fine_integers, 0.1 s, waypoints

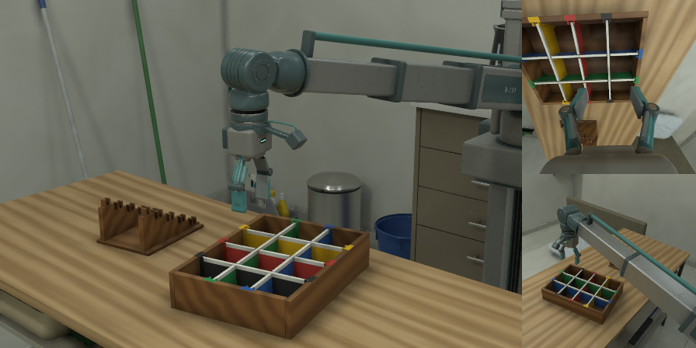R 945 -97 1019, 0 0 -100, 97 23 0, 70. Base. Camera 1861 796 1470, -69 -66 -30, -68 73 -2
94488,-9703,101877,19533,24597,65,6968,0,0,0

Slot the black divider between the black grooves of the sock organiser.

94485,-9703,102732,19540,24610,66,6971,-1,-33,0
